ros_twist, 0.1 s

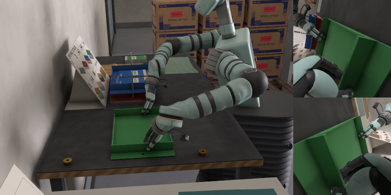R 424 313 846, 43 16 -89, -34 94 0, 12, tips 13 27 103, 18 51 105, 4 52 105. L 326 589 845, 43 16 -89, -34 94 0, 13, tips 13 -28 104, 18 -52 105, 3 -54 105. Base. Camera 44 1509 1444, 27 -88 -39, -96 -28 -3

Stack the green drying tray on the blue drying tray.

right_twist: {linear: {x: 0.000, y: 0.000, z: 0.000}, angular: {x: 0.00, y: 0.00, z: 0.00}}
right_gripper: {position: 0.007}
right_thumb: {thumb_x: 0.012, thumb_y: 0.064, thumb_z: -0.018}
right_index: {index_x: 0.000, index_y: -0.044, index_z: -0.014}
right_middle: {middle_x: 0.000, middle_y: -0.017, middle_z: -0.015}
left_twist: {linear: {x: 0.000, y: 0.000, z: 0.000}, angular: {x: 0.00, y: 0.00, z: 0.00}}
left_gripper: {position: 0.007}
left_thumb: {thumb_x: -0.022, thumb_y: 0.124, thumb_z: 0.042}
left_index: {index_x: 0.010, index_y: -0.074, index_z: 0.032}
left_middle: {middle_x: 0.000, middle_y: -0.025, middle_z: 0.012}
cmd_vel: {linear: {x: 0.000, y: 0.000}, angular: {z: 0.00}}
